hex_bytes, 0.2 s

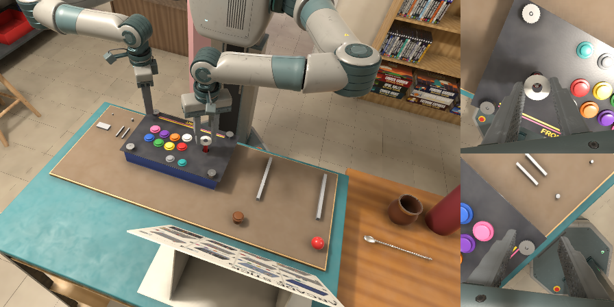R -220 714 787, 0 100 0, -30 0 95, 60. L -18 702 633, 0 100 0, -96 0 -29, 37. Base. Camera 825, 6 77 63, 100 -8 0

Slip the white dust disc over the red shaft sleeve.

8008008008008008008748057FE83E800800800C5F800800800
